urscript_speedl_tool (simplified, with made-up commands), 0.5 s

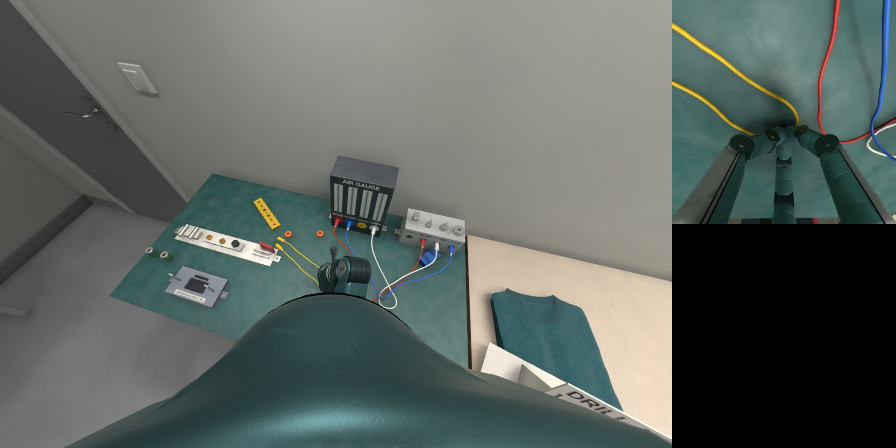R 11 736 217, 13 99 -6, 87 -15 -48, 0, tips 0 -6 153, 6 4 153, -7 4 152. Base. Camera 1552, 0 83 55, 100 0 0

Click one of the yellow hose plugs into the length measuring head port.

speedl(in_tool([-0.062, 0.078, 0.012, -0.11, 0.00, 0.01]), a=5)
rq_move(255)
set_thumb([0.000, 0.000, 0.000])
set_index([0.000, 0.000, 0.000])
set_middle([0.000, 0.000, 0.000])
set_base([0.000, 0.000, 0.000])
